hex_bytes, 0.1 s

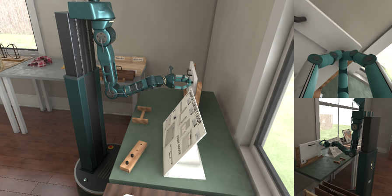R 276 469 1112, 99 0 -14, -14 -17 -98, 2, tips 0 -10 153, 6 4 150, -9 5 153. Base. Camera 712, 1 47 88, 100 -2 0

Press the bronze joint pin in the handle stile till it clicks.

800800800800800800F65800800800800800800800800800800800800
